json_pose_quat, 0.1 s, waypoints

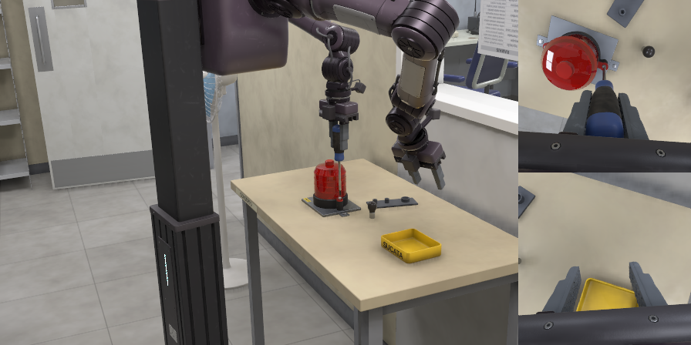R 427 -249 944, 49 13 -86, 25 -97 0, 55. L 381 50 981, 0 -1 -100, 8 -100 1, 29. Base. Camera -651 -1378 1476, 45 84 -31, 87 -49 -5
{"right": {"position": [0.427, -0.249, 0.944], "rotation": [0.034, -0.958, -0.123, -0.259], "gripper": 0.055}, "left": {"position": [0.381, 0.050, 0.981], "rotation": [0.003, 0.999, 0.040, -0.001], "gripper": 0.029}, "base": [0.000, 0.000, 0.000]}

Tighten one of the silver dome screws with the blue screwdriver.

{"right": {"rotation": [0.039, -0.957, -0.128, -0.258]}, "left": {"position": [0.381, 0.051, 0.981], "rotation": [0.000, 0.926, 0.378, -0.001], "gripper": 0.000}, "base": [0.000, -0.001, 0.000]}
